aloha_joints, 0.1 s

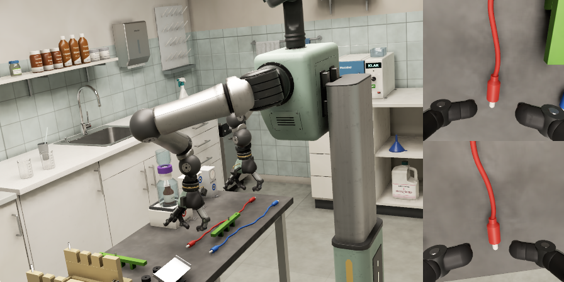R joints 83 44 -120 113 -63 -21 162, 403 -248 58, 1 -8 -100, 100 -8 2, 32, tips 0 -28 128, 23 102 129, 0 22 131, -23 103 129. L joints 79 30 -114 107 -69 -21 162, 423 162 56, 4 9 -100, -100 9 -3, 33, tips 0 29 128, 23 -103 129, 0 -22 131, -23 -103 129. Torso joints 928. Base. Camera -561 1554 792, 51 -82 -24, -86 -50 -11
[1.381, 0.529, -1.993, 1.872, -1.197, -0.366, 2.821, 0.26, 0.000, 0.029, 0.128, 0.023, -0.103, 0.129, 0.000, -0.022, 0.131, -0.023, -0.103, 0.129, 1.446, 0.765, -2.100, 1.974, -1.102, -0.360, 2.822, 0.25, 0.000, -0.028, 0.128, 0.023, 0.102, 0.129, 0.000, 0.022, 0.131, -0.023, 0.103, 0.129, 0.928, 0.000, 0.000, 0.000]

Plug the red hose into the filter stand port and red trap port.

[1.378, 0.529, -1.994, 1.868, -1.194, -0.367, 2.817, 0.22, 0.000, 0.024, 0.128, 0.023, -0.102, 0.129, 0.000, -0.022, 0.130, -0.023, -0.103, 0.129, 1.445, 0.766, -2.101, 1.973, -1.100, -0.361, 2.819, 0.21, 0.000, -0.024, 0.128, 0.023, 0.103, 0.129, 0.000, 0.020, 0.130, -0.023, 0.102, 0.129, 0.928, 0.000, 0.000, 0.000]
